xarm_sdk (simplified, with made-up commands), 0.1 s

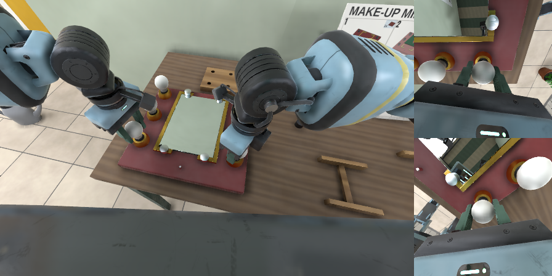R 384 -67 875, 0 0 -100, 79 -61 0, 44. L 435 208 875, 0 0 -100, -91 41 0, 44. Base. Camera 203 4 1229, 52 2 -85, 4 -100 0
right.set_servo_cartesian([383.9, -66.9, 875.3, -180.0, -0.1, 52.5])
right.set_gripper_position(336)
left.set_servo_cartesian([434.9, 208.5, 875.4, -179.9, 0.3, -114.3])
left.set_gripper_position(337)
base.move(0.0, 0.0, 0.0)

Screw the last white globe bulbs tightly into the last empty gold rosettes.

right.set_servo_cartesian([382.8, -68.8, 875.4, -180.0, -0.1, 22.5])
right.set_gripper_position(312)
left.set_servo_cartesian([434.7, 206.6, 875.4, -179.9, 0.3, -144.3])
left.set_gripper_position(311)
base.move(0.1, 0.0, 0.0)
